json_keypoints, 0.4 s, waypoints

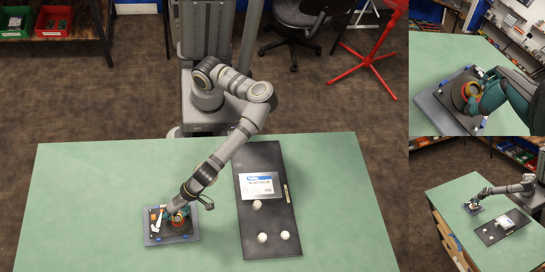R 559 -129 44, 22 3 -97, 24 -97 3, 17, tips 14 18 91, 14 59 92, 5 37 57. Base. Camera 899 -91 1190, -50 5 -87, 5 100 3
{"arm": {"points": [532.4, -132.3, 161.1, 554.6, -110.7, 43.7, 563.7, -147.0, 44.7], "thumb": [14.3, 17.7, 90.9], "index": [13.9, 58.9, 91.9], "middle": [5.1, 36.7, 57.0]}, "base": [0.0, 0.0, 0.000]}

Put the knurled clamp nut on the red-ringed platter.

{"arm": {"points": [532.7, -132.7, 157.1, 555.3, -112.7, 39.7, 563.6, -145.9, 40.7], "thumb": [13.7, 19.5, 90.5], "index": [14.9, 54.6, 90.1], "middle": [5.2, 36.7, 56.3]}, "base": [0.1, -0.4, -0.001]}
